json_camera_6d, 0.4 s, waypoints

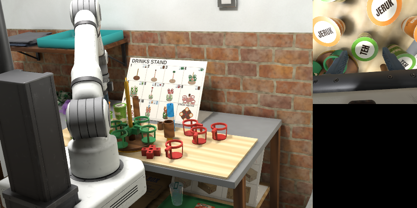R -224 16 1820, 8 94 32, 5 -32 94, 75. Camera 714, -8 -94 -32
{"arm": {"position": [-0.224, 0.016, 1.820], "rotation": [-0.996, 0.057, 0.075, 0.053, -0.323, 0.945], "gripper": 0.075}}

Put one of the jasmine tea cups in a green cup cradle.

{"arm": {"position": [-0.222, 0.044, 1.830], "rotation": [-0.995, 0.063, 0.077, 0.051, -0.333, 0.942], "gripper": 0.075}}
